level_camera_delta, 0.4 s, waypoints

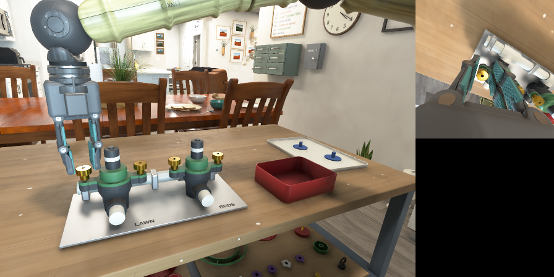R -237 185 416, 0 100 -1, 83 0 56, 31. Camera 1105, 1 31 95, 100 -4 0

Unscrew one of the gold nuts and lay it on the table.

R505501502500543500488
